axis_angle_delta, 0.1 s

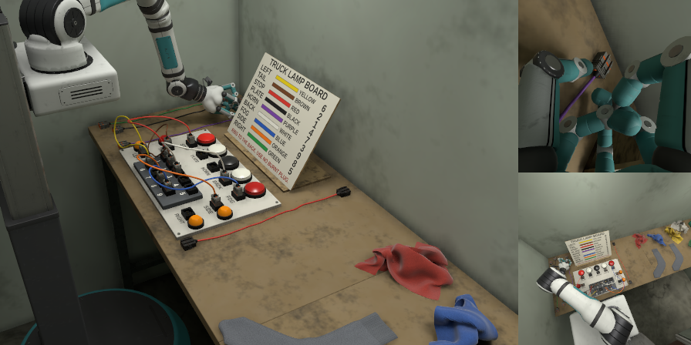R 676 268 41, 85 -18 -49, -4 -96 27, 28, tips 0 -35 147, 25 -10 108, -5 -5 133, -14 20 146, 20 6 93. Base. Camera -132 -1307 894, 42 73 -54, 87 -49 1

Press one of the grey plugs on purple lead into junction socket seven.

position: 2.1 -0.4 -1.3; rotation: 0.40 -0.60 0.70 1.4; gripper: 2.8; thumb: 0.0 0.0 0.0; middle: 0.0 0.0 0.1; ring: 0.0 0.0 0.0; little: -0.1 0.0 0.1
base: 0.0 0.0 0.0
